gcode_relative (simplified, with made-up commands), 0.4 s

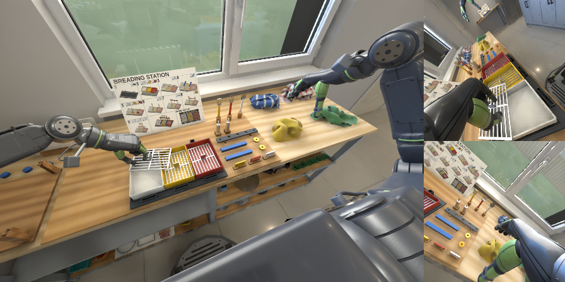R 373 -465 1093, 0 0 -100, 100 0 0, 96, tips 15 -12 123, 21 106 124, 4 106 125, -13 107 122, -28 104 102. L 468 124 928, 0 -5 -100, -5 100 -5, 13, tips 15 -27 124, 15 -66 125, 6 -44 74, -10 -40 66, -22 -39 60. Base. Camera 95 -29 1372, 62 -23 -75, -35 -94 0

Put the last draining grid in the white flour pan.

T2 G91 G1 X6.1 Y-3.9 Z3.1 A0.0 B0.0 C-2.5 S10.7
T2 M100 (thumb) 0.5 -2.4 0.1
T2 M100 (index) -0.1 2.5 -0.4
